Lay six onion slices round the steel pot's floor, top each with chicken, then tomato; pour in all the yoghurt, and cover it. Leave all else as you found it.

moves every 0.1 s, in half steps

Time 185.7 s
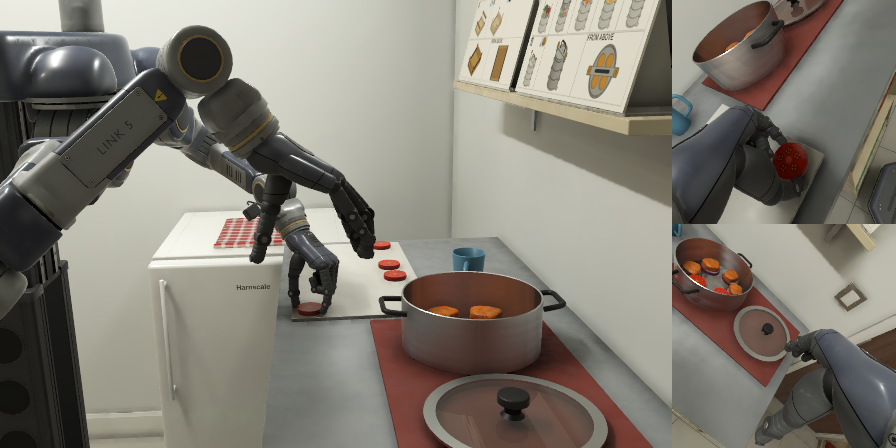C514 R494552432500600500597500522096t515488623i521606624m504606625r487607622l472604602e418545387 L487614550490598485415500553031t515485625i515423626m506456574r490459566l479461560e426549635

Lm500500497r500500497l500500497
Lt500495500i500504500
Li500504500m500500497r500500497l500500497
Lt500496500m500500497r500500497l500499498
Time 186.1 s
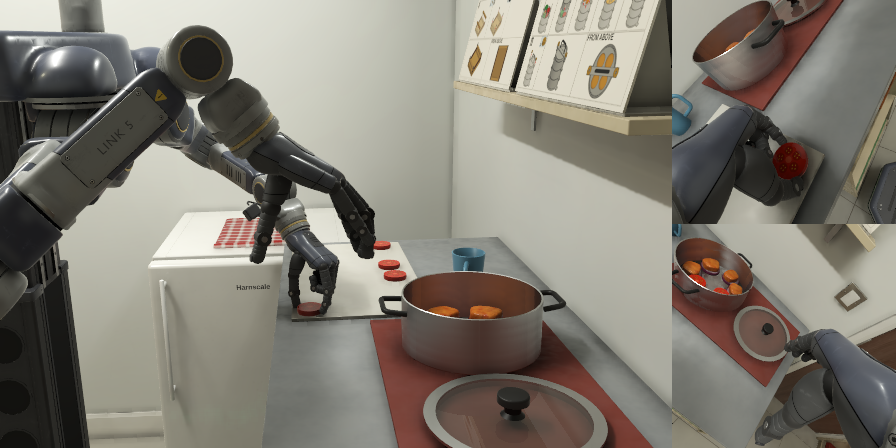C514 R494552432500600500597500522096t515488623i521606624m504606625r487607622l472604602e418545387 L487614550490598485415500553029t515484624i515424626m506456571r490459563l479461557e425549635

Lt500495499i500505499m500500497
L498498501
L498492501
L498482499
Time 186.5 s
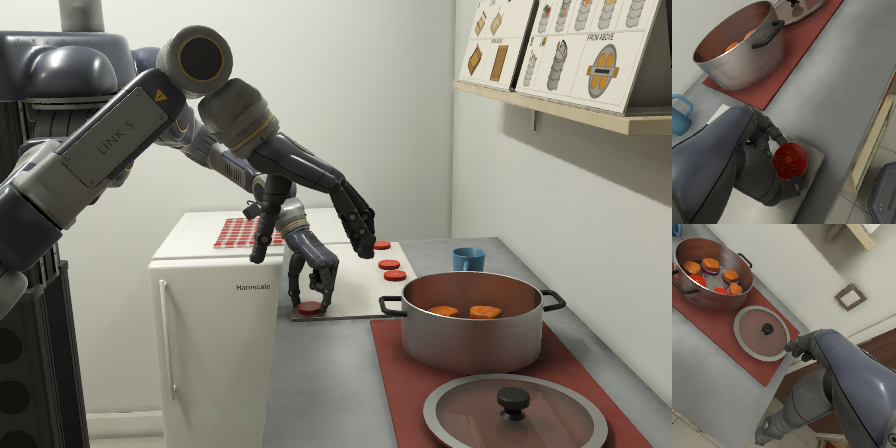C514 R494552432500600500597500522096t515488623i521606624m504606625r487607622l472604602e418545387 L487613550490598485415500553028t515484624i515425625m506456568r490459561l479460555e425549635

L501462498
L508442494500498500500
L529436483500492500500
L552438468500486500500e574496486
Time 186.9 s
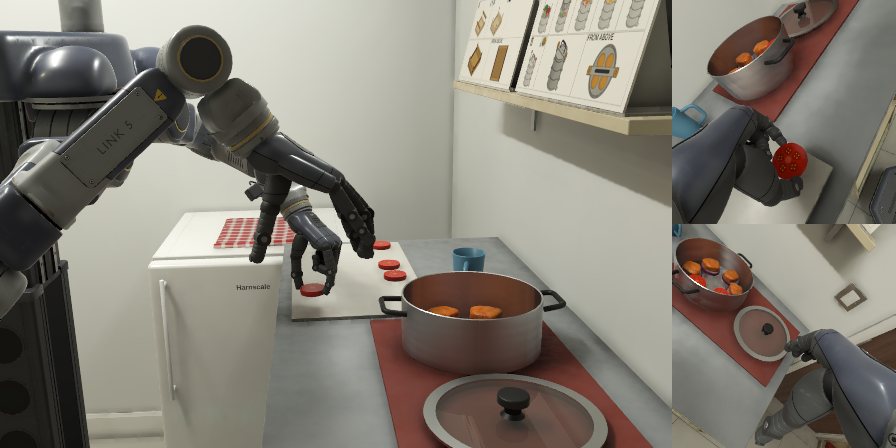C514 R494552432500600500597500522096t515488623i521606624m504606625r487607622l472604602e418545387 L490603548491598485414500551028t515483624i515425625m506456568r490459561l479460555e430545635

L569444458500482500500e596500473
L576450454500480500500e600500466
L577454452500478500500e600498456
L577458450501478498500e598492449
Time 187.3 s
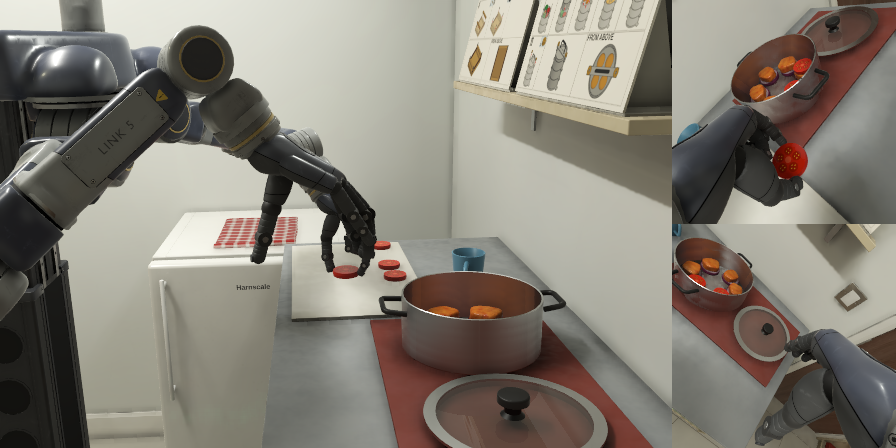C514 R494552432500600500597500522096t515488623i521606624m504606625r487607622l472604602e418545387 L507592539492598484407499538028t515483624i515425625m506456568r490459561l479460555e451544628

L578466446501478498500e594490440
L579474444501476498500e587490434
L579486442500476500500e581492426
L580494438500476500500e574494420
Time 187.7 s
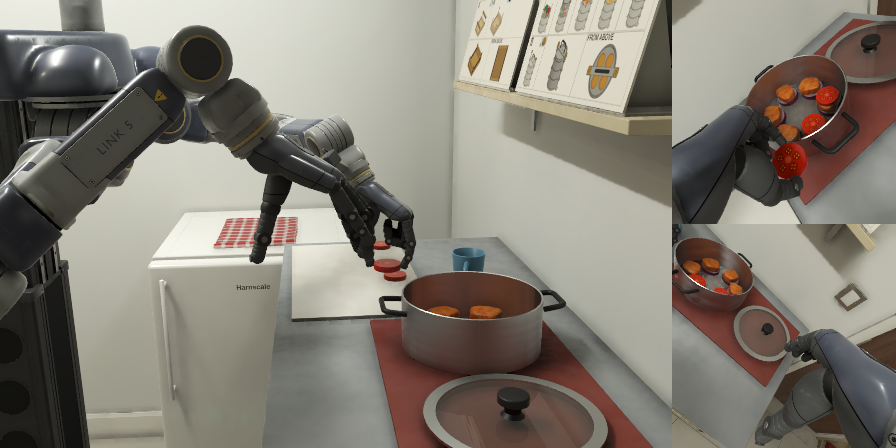C514 R494552432500600500597500522096t515488623i521606624m504606625r487607622l472604602e418545387 L525586526495598483402499521028t515483624i515425625m506456568r490459561l479460555e471542614

L578498438499476498500e565494416
L578502438499476498500e558492412
L578502438501476498500
L578502440501476498500
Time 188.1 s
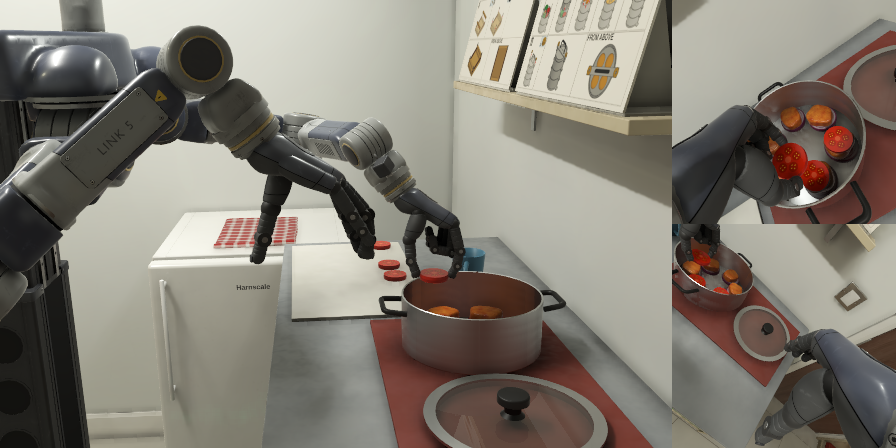C514 R494552432500600500597500522096t515488623i521606624m504606625r487607622l472604602e418545387 L543586512498598483400499503028t515483624i515425625m506456568r490459561l479460555e485540595

L578502440501478498500
L575502443501478498500
L559502455501482498500e518488416
L541502469501488498500e510488438
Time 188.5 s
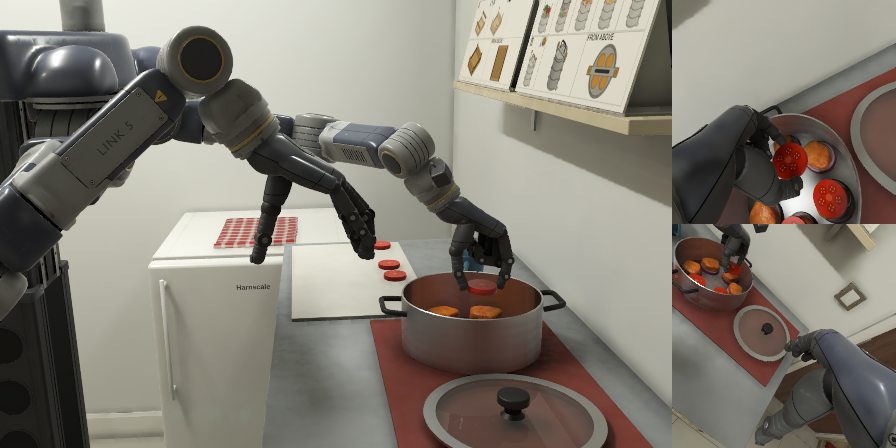C514 R494552432500600500597500522096t515488623i521606624m504606625r487607622l472604602e418545387 L559587500501599483401498487028t515483624i515425625m506456568r490459561l479460555e491539574

L520500487499494496500
hold
L498498506
L497498503500500500500
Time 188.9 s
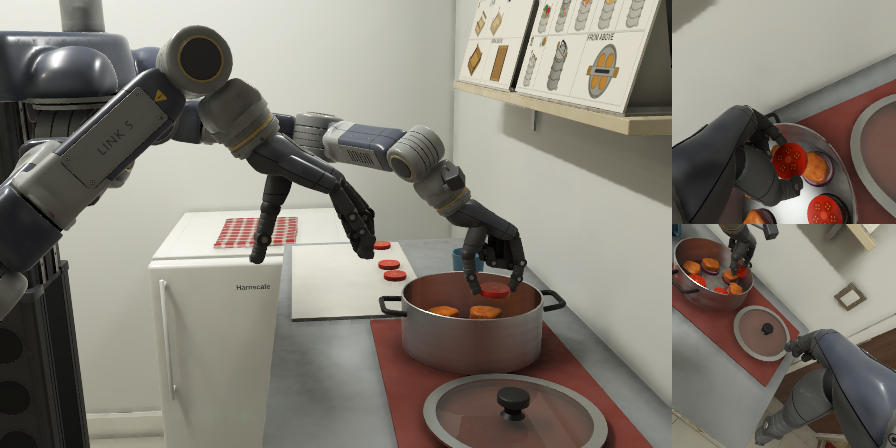C514 R494552432500600500597500522096t515488623i521606624m504606625r487607622l472604602e418545387 L562587498503598483401500484028t515483624i515425625m506456568r490459561l479460555e491538570

L498498501
L498502499
L503526497
L506552491
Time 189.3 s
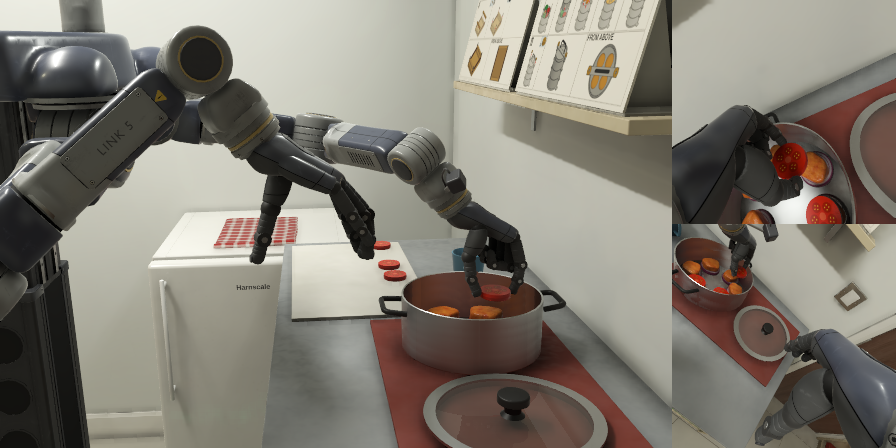C514 R494552432500600500597500522096t515488623i521606624m504606625r487607622l472604602e418545387 L562590497502598483401500484028t515483624i515425625m506456568r490459561l479460555e491539569

L507564489500498500500
L505564489e495524472
L502550492e495516480
L500532500t500497500i501503500
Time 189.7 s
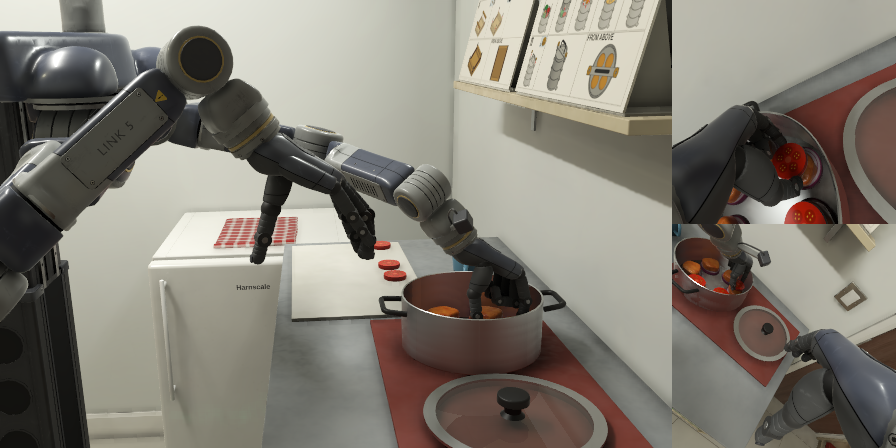C514 R494552432500600500597500522096t515488623i521606624m504606625r487607622l472604602e418545387 L564603495502599483401499483028t515483624i515425625m506456568r490459561l479460555e490544564

L498514501t500499500i500501500
Lt500501500i500499500
Lt500502500i500498500
Lt500503500i500497500
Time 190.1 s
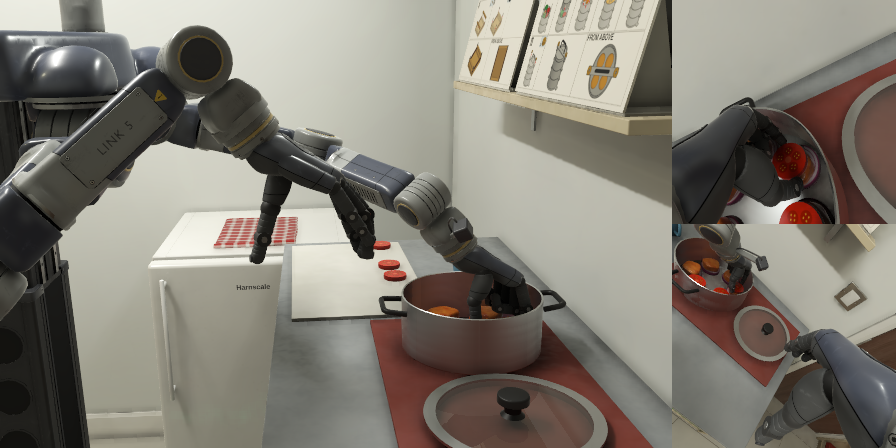C514 R494552432500600500597500522096t515488623i521606624m504606625r487607622l472604602e418545387 L564605495502599483401500483030t515485624i515423625m506456568r490459561l479460555e490545563

Lt500504500i500496500
Lt500503500i500496500m500500501r500500501l500500501
Lm500500503r500500502l500500502
Lm500500504l500501503
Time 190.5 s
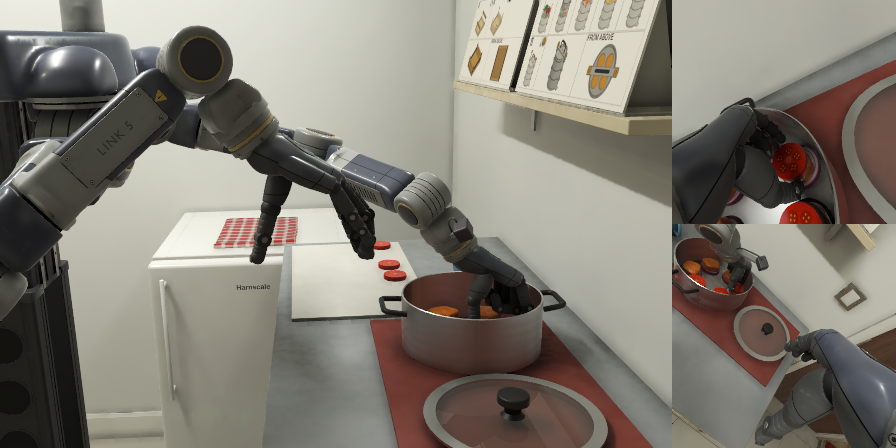C514 R494552432500600500597500522096t515488623i521606624m504606625r487607622l472604602e418545387 L564605494502599483401500483035t515488624i515419625m506456569r490459562l478460556e490545563

Lm500500504r500500502
Lm500500503r500500502l501501502
hold
Lr500500502
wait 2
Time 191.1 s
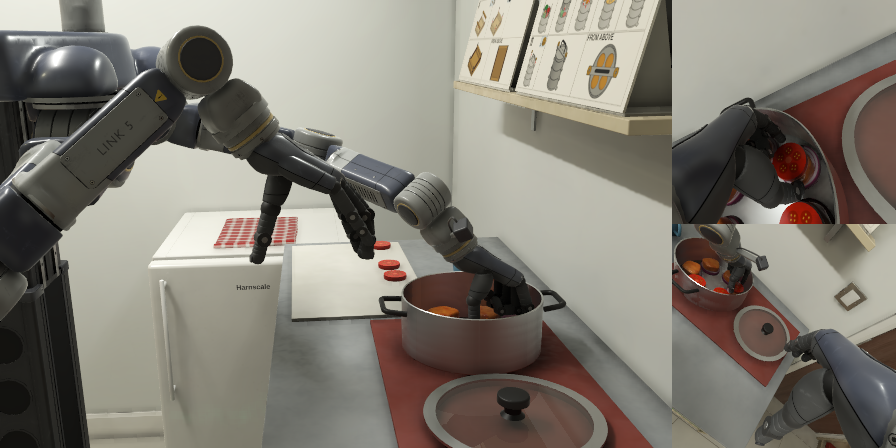C514 R494552432500600500597500522096t515488623i521606624m504606625r487607622l472604602e418545387 L564605494502599483401500483036t515488624i515419625m506456574r491460566l479461559e490545563

L497470505
L494438509
L489412520
L480406536502502501500t500502500i500497500e507458543
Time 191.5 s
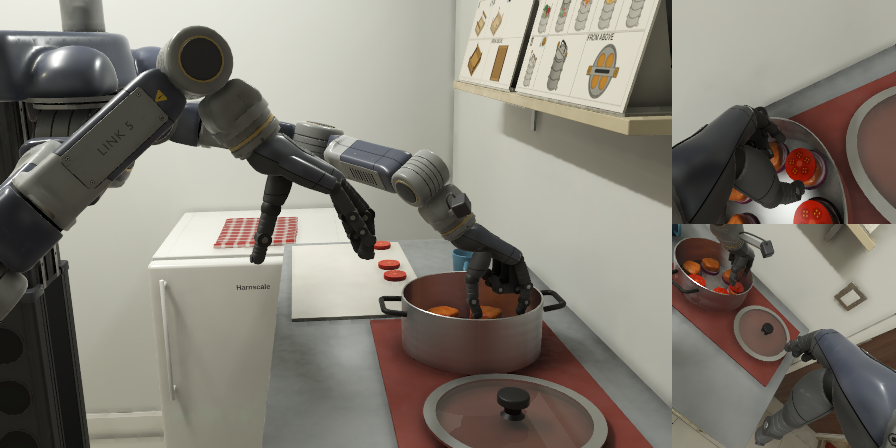C514 R494552432500600500597500522096t515488623i521606624m504606625r487607622l472604602e418545387 L563594496503598483401500483036t515488624i515419625m506456574r491460566l479461559e491541567

L471428563508502502500e500462564
L465460588512500503500e493478575
L463486602514500504500e485492581
L464500606516502502500e479496581
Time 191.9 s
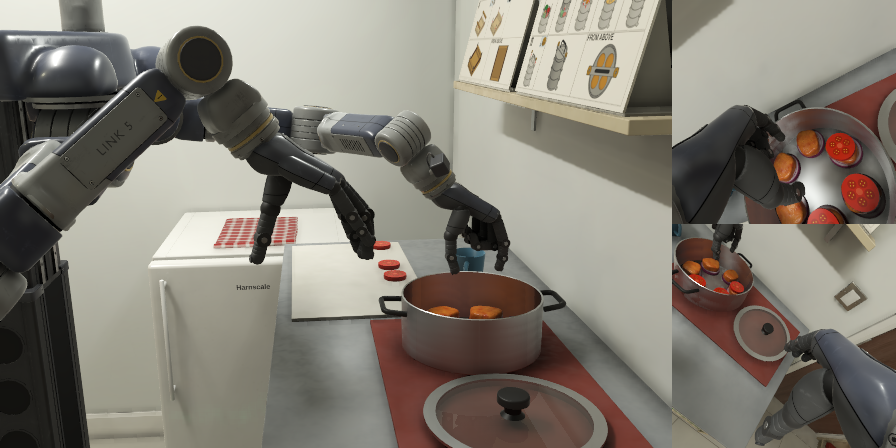C514 R494552432500600500597500522096t515488623i521606624m504606625r487607622l472604602e418545387 L556583513502600490401500484039t515490624i515416625m506456574r491460566l479461559e489536583

L464506608518502503500e477494575
L462506606517500505500e470496575
L462506606517500505500e467492572
L462508606518500503500
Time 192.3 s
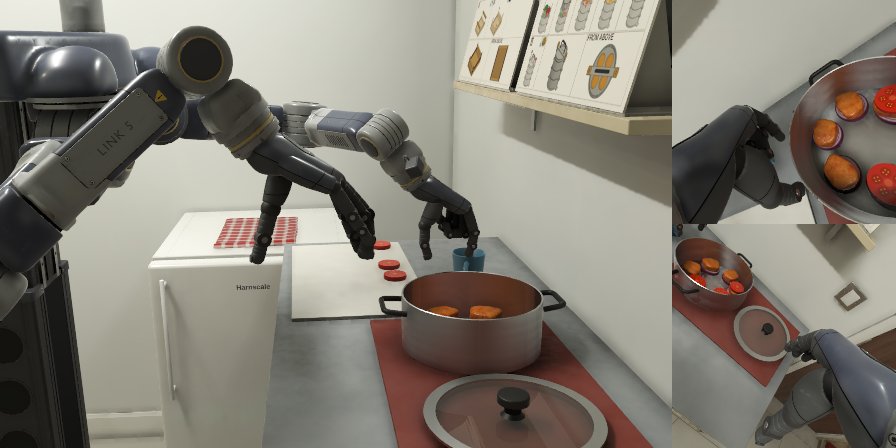C514 R494552432500600500597500522096t515488623i521606624m504606625r487607622l472604602e418546387 L548585537499600503401500484039t515490624i515416625m506456574r491460566l479461559e483534601

L462512606518502503500
L463520604515502504500e455496563
L465528603515500504500
L465532603516500502500
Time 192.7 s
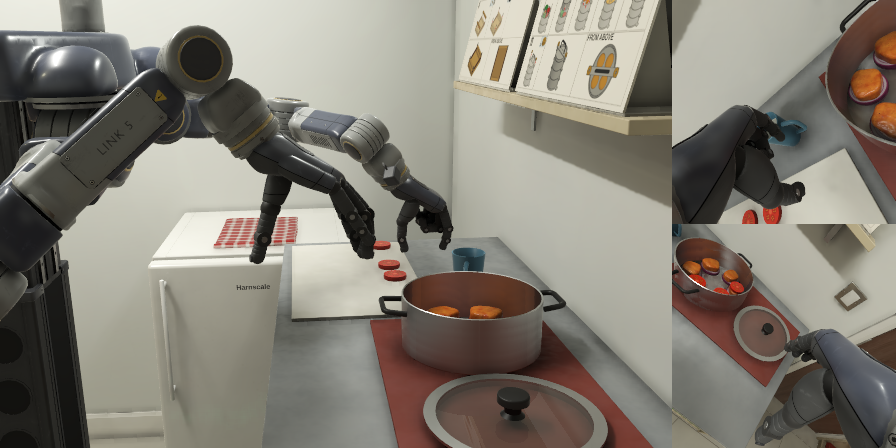C514 R494552432500600500597500522096t515488623i521606624m504606625r487607622l472604602e418546387 L540589560497599516401500485039t515490624i515416625m506456574r491460566l479461559e472534615

L466536601516500502500e448504549
L466538599516502502500e447496546
L466538599516502502500
L467536595516500502500
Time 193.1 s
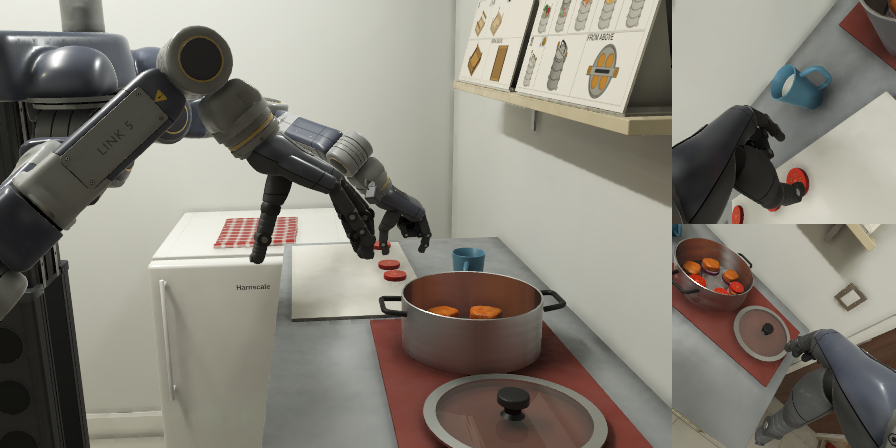C514 R494552432500600500597500522096t515488623i521606624m504606625r487607622l472604602e418546387 L533597582496596527401500486039t515490624i515416625m506456574r491460566l479461559e459535626

L474530576512500503500
L482522555508500502500e471498517
L489510528
L496502507
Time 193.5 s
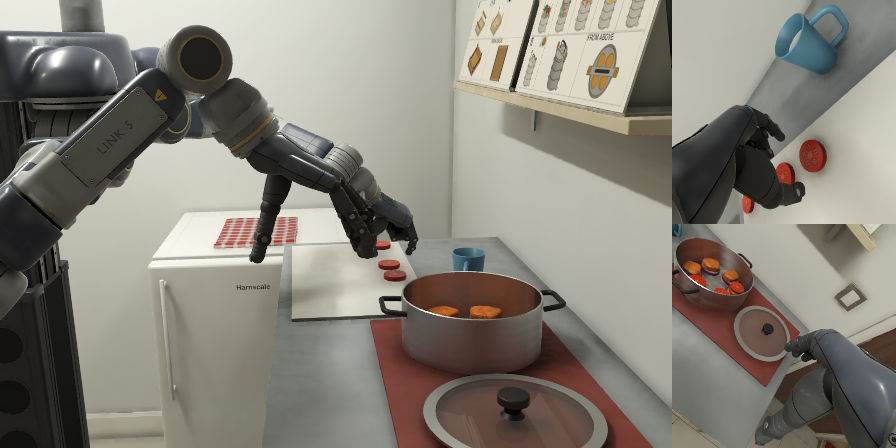C514 R494552432500600500597500522096t515488623i521606624m504606625r487607622l472604602e418546387 L529602595495594533401500486039t515490624i515416625m506456574r491460566l479461559e452535630

hold
hold
hold
hold
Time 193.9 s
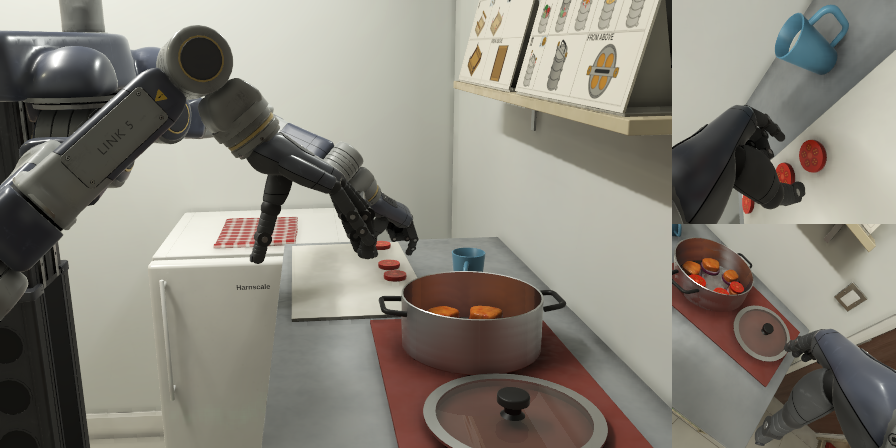C514 R494552432500600500597500522096t515488623i521606624m504606625r487607622l472604602e418545387 L529602595495594533401499486039t515490624i515416625m506456574r491460566l479461559e452535630

L503518503
L508536502502500499500
L508544502
L504542501t500495500i500505500
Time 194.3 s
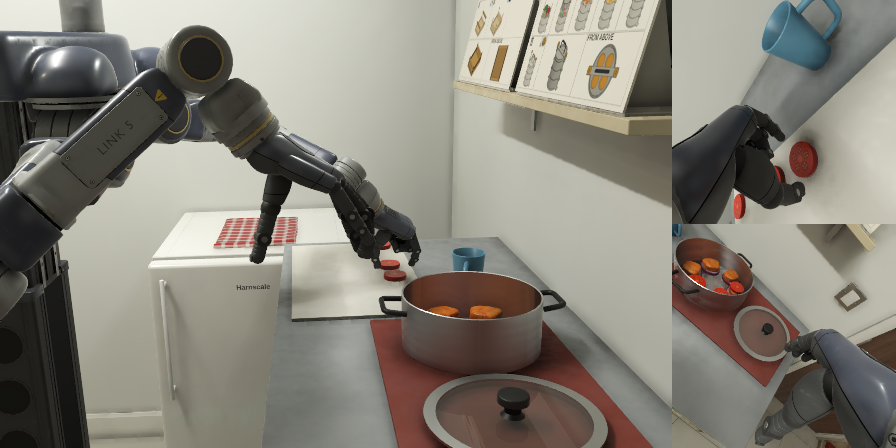C514 R494552432500600500597500522096t515488623i521606624m504606625r487607622l472604602e418545387 L530609595495594534401500486039t515490624i515416625m506456574r491460566l479461559e453539629

L500532500t500494500
L498522499i500505500e503508497
L498510499t500496500i500505500
Lt500497500i500505500
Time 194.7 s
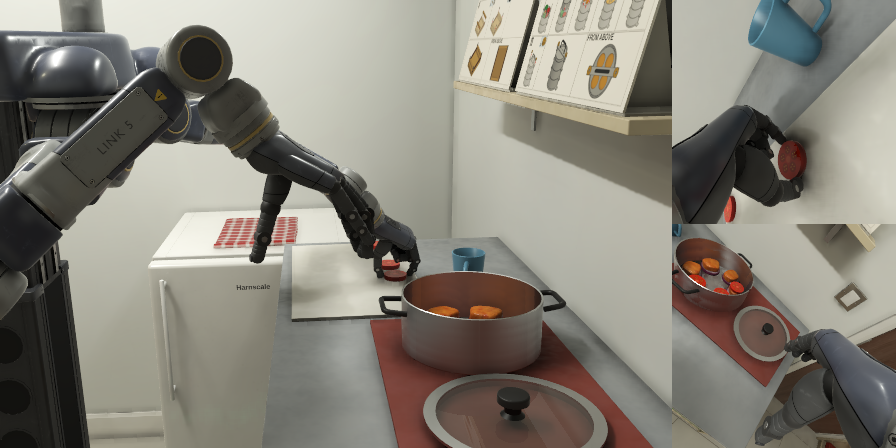C514 R494552432500600500597500522096t515488623i521606624m504606625r487607622l472604602e418545387 L531614595495594534401500486030t515485624i515422625m506456574r491460566l479461559e454542628

Lt500502500i500501500
Lt501497500i501503500m500500499r499500499
Lm500500497r499500497l500500498
Lt501495500i501505500
Lt500496500m500500497r500500497l500500497
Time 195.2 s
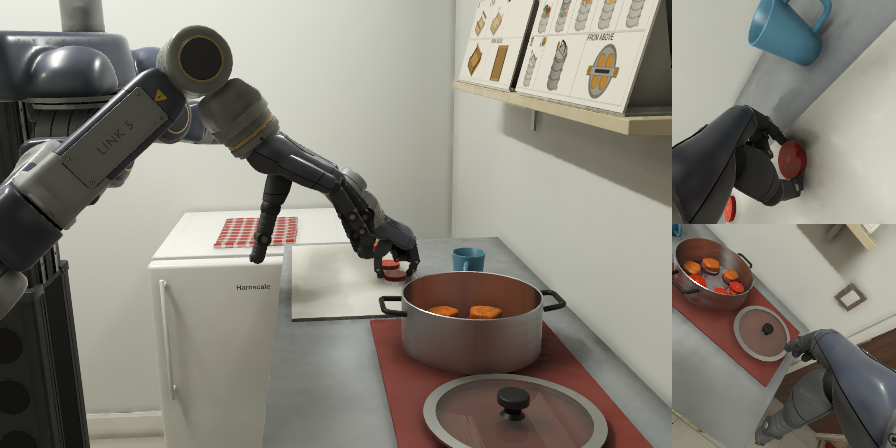C514 R494552432500600500597500522096t515488623i521606624m504606625r487607622l472604602e418545387 L531614595495594535401500486029t515484624i515423626m506456571r490460563l479461557e454542628

Lm500500497r500499498
Lt500496499i500505499r500499498l500499498
L498500501i500505499
L498498501
L498492501
L498480499
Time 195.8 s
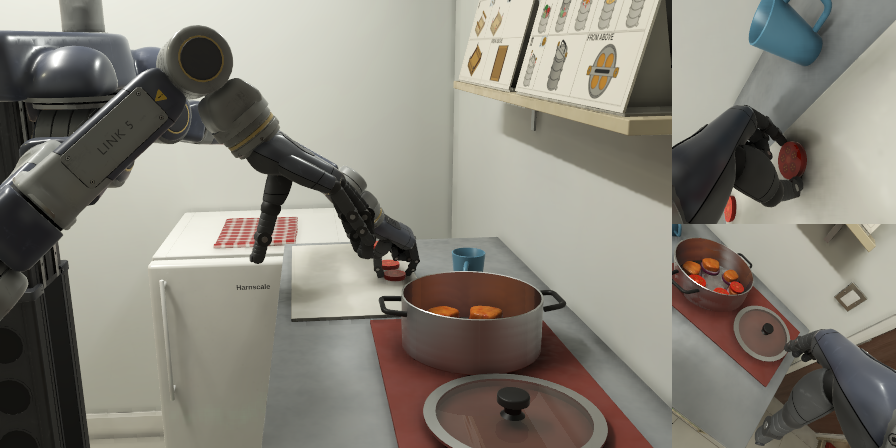C514 R494552432500600500597500522096t515488623i521606624m504606625r487607622l472604602e418545387 L531613595495594534401500486029t515484624i515425625m506456569r490459561l478460555e453541628

L500456494
L505436483e512464501
L512434454e537464485
L518442424
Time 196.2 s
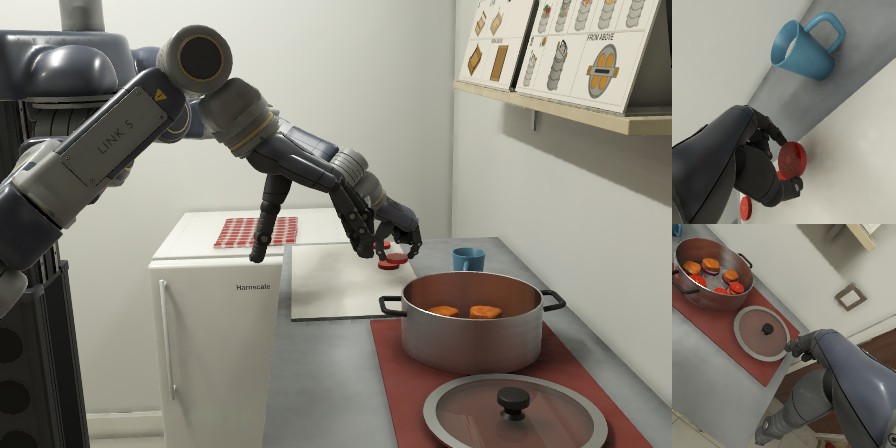C514 R494552433500600500597500522096t515488623i521606624m504606625r487607622l472604602e418545387 L532602591496594534401500486028t515484624i515425625m506456569r490459561l478460555e457535627

L522452407500502500500
L526458401e574488439
L526458399e574486430
L526460401e569484425
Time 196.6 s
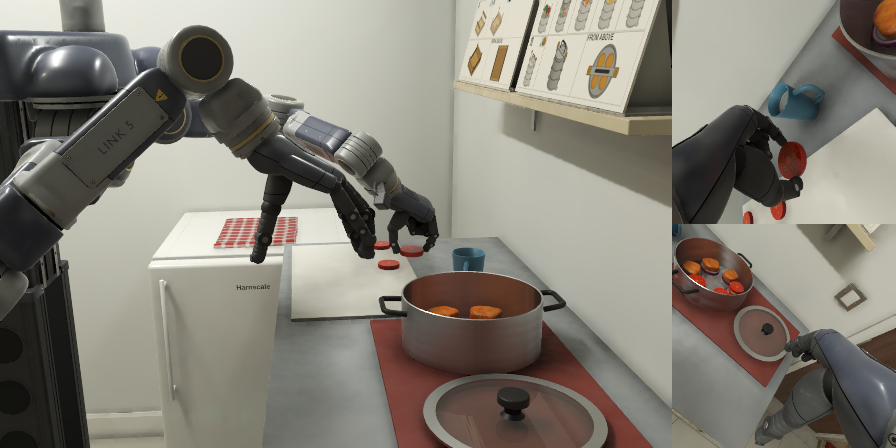C514 R494552432500600500597500522096t515488623i521606624m504606625r487607622l472604602e418545387 L537593572496594535401500487028t515484624i515425625m506456569r490459561l478460555e472533615

L522466400e561488423
L520472398500502500500e558494414
L521482394e550498412
L519492393e543500406
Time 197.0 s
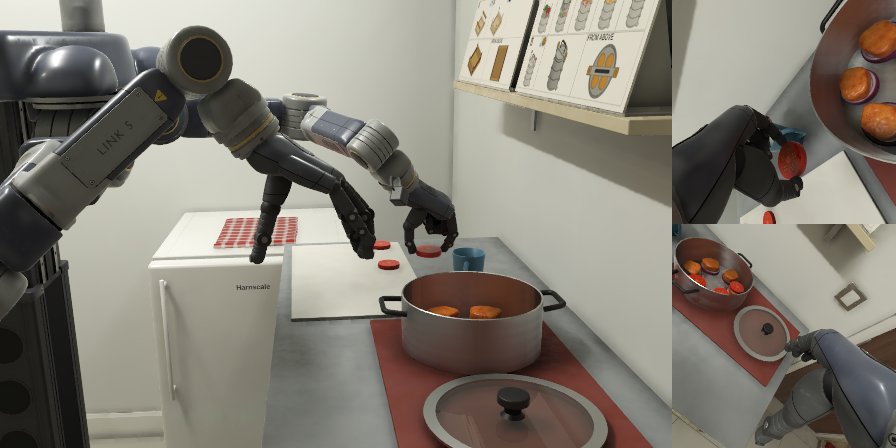C514 R494552432500600500597500522096t515488623i521606624m504606625r487607622l472604602e418545387 L544587547495594535401500488028t515484624i515425625m506456569r490459561l478460555e485531597

L517498393e535504404
L514504398500502500500e527506406
L509504418e519500418
L506502444
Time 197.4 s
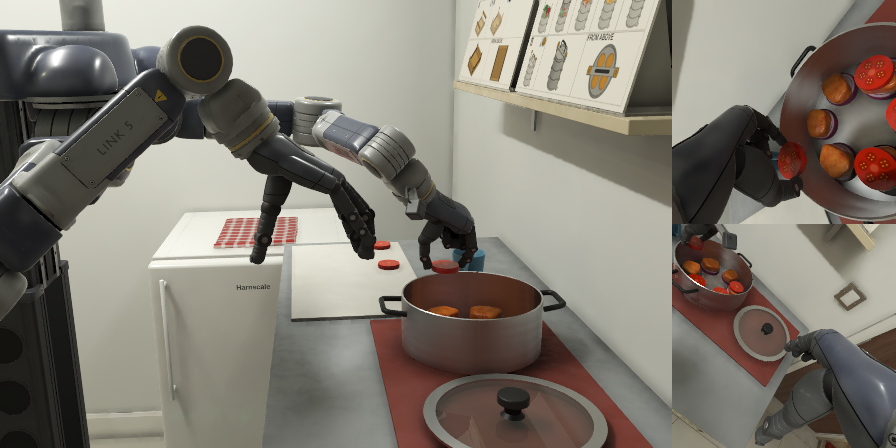C514 R494552432500600500597500522096t515488623i521606624m504606625r487607622l472604602e418546387 L547587525495594535401499489028t515484624i515425625m506456569r490459561l478460555e492531577

L503500474499500498500
L500498494
hold
hold
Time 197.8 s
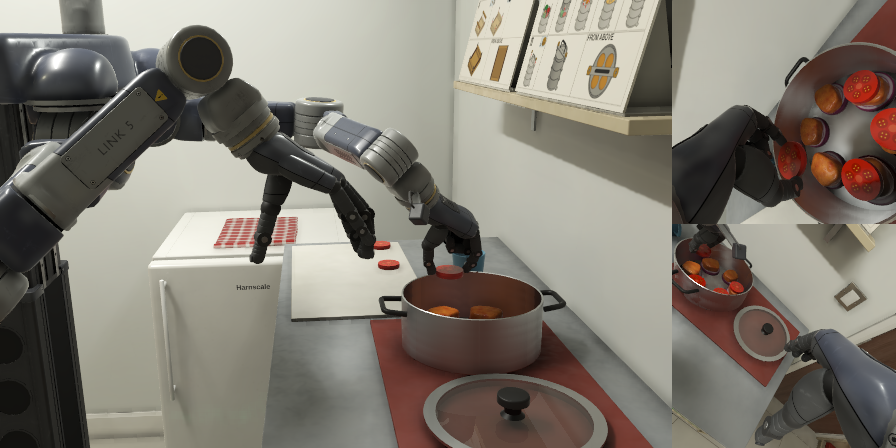C514 R494552432500600500597500522096t515488623i521606624m504606625r487607622l472604602e418545387 L548587521496594535401500488028t515484624i515425625m506456569r490459561l478460555e492531573

L496524509
L494552517500502500500
L491566518
L492564516
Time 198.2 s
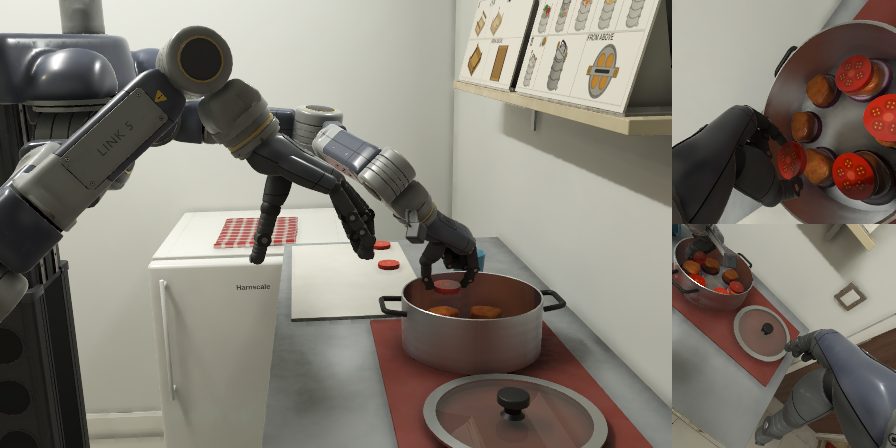C514 R494552432500600500597500522096t515488623i521606624m504606625r487607622l472604602e418546387 L547597523496594535401500489028t515484624i515425625m506456569r490459561l478460555e491537575

L493550511498500499500e495522503
L497532505i500503500
L497514503t500499500i500501500
Lt500501500i500499500
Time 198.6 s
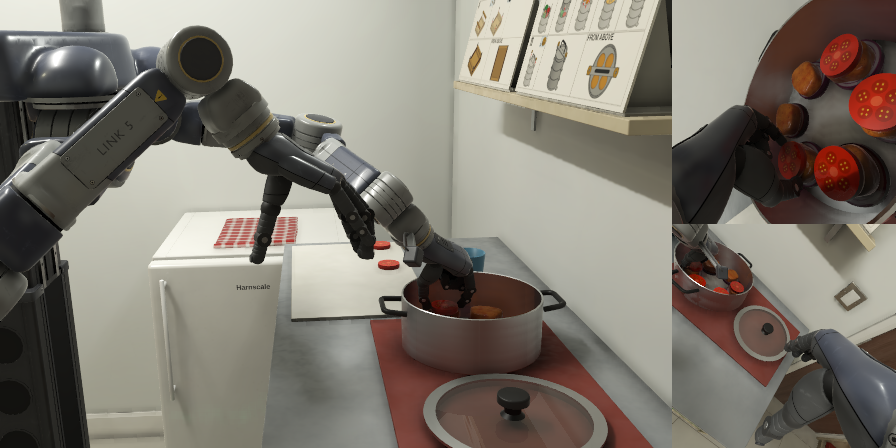C514 R494552432500600500597500522096t515488623i521606624m504606625r487607622l472604602e418546387 L547605525496594534401500489028t515484624i515424625m506456569r490459561l478460555e490540576

Lt500503500i500498500
L498498501t500504500i500497500
Li500497500
Li500496500m500500502r500500502l500500501
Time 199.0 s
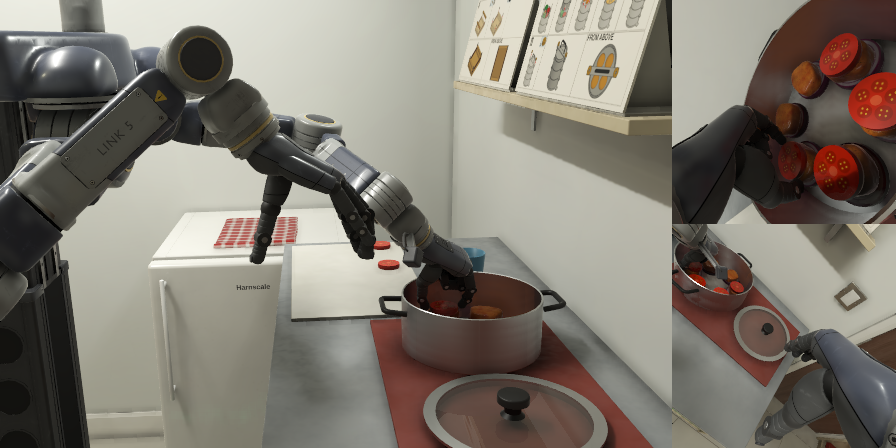C514 R494552432500600500597500522096t515488623i521606624m504606625r487607622l472604602e418545387 L547605525496594534401500489034t515487624i515421625m506456569r490459561l478460555e490540576

Lm500500504l500500502
Lm500500504
Lm500500503r500500502l500500502
Lm500500502r500500502
Lr500500502
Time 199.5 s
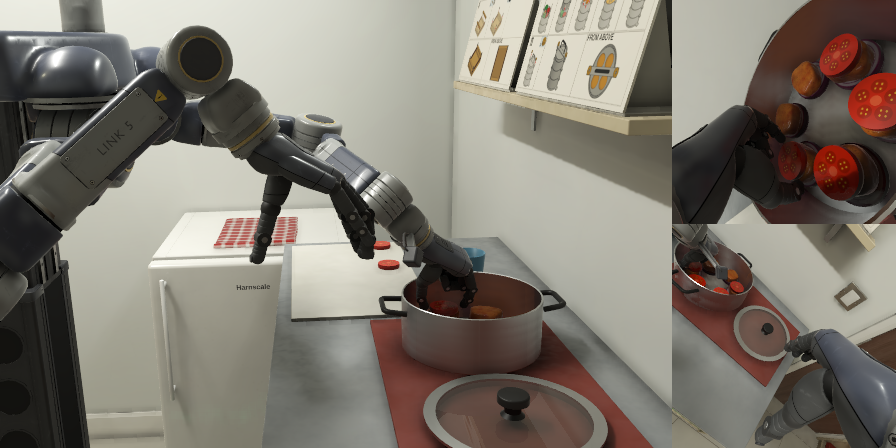C514 R494552432500600500597500522096t515488623i521606624m504606625r487607622l472604602e418545387 L547605525496594534401500489036t515488624i515419625m506456574r490459564l478460558e490540576

Ll501500501
Lr500501501
Lr500501501l501501501
L498494501
L500472500
L501444498
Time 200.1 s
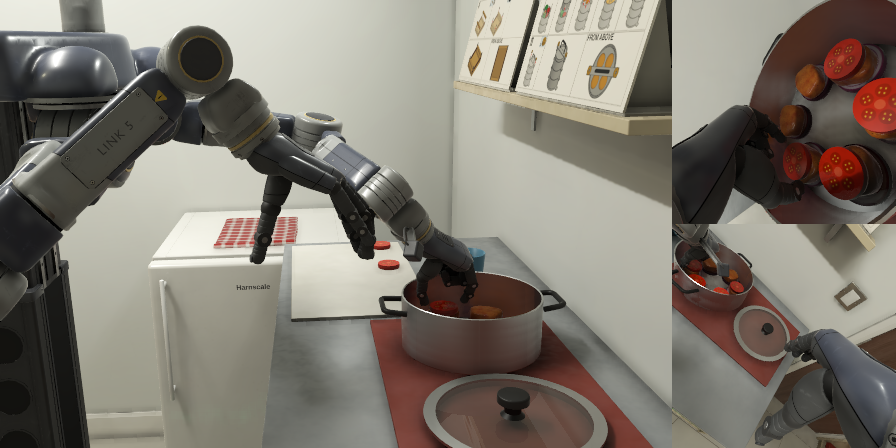C514 R494552432500600500597500522096t515488623i521606624m504606625r487607622l472604602e418545387 L547601524496594534401500489036t515488624i515419625m506456574r490460566l479461559e490539576

L505418489e509456490
L509408490500502500500t500503500i500497500
L501428527500506500500
L494460573500508500500
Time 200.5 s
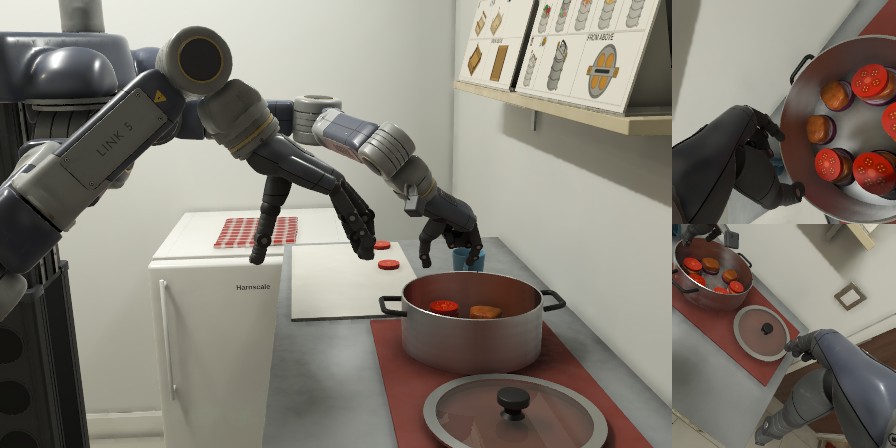C514 R494552432500600500597500522096t515488623i521606624m504606625r487607622l472604602e418546387 L548586525497594534400500491039t515490624i515416625m506456574r490460566l479461559e491531578

L486488602500510500500e475490597
L482504609500512500500e462498606
L480512608499512502500e453506603
L479516606499512502500e446506596
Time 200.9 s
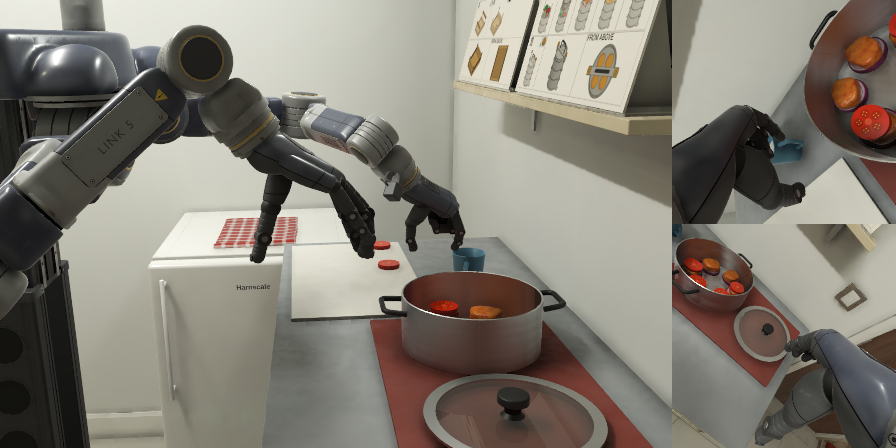C514 R494552432500600500597500523096t515488623i521606624m504606625r487607622l472604602e418545387 L544586550500594534400500501040t515491624i515416625m506456574r490460566l479461559e483530601

L475518603500512500500e436504595
L473520603500512500500e430506587
L471524604500512500500e424506579
L471526604500512500500e417508574
